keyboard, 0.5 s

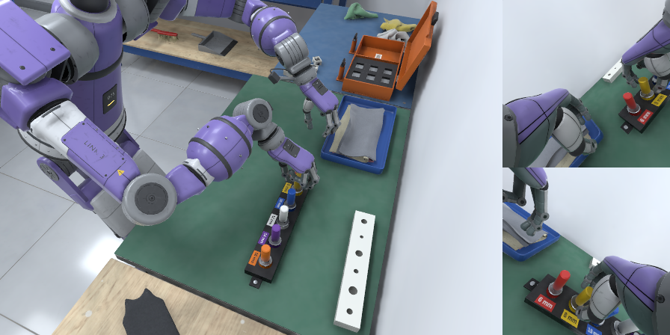R 118 670 583, 8 100 -1, 92 -7 -39, 33, tips 15 23 124, 24 71 126, 6 71 126, -10 40 66. L 186 629 737, 6 100 -4, -78 7 62, 35, tips 15 -22 124, 24 -72 125, 6 -72 125, -10 -40 66. Base. Camera 731, 0 73 68, 100 0 0

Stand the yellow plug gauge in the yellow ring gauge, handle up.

R> r13 z2 L> r1 w1 thumb 0 1 0 index 0 -2 0
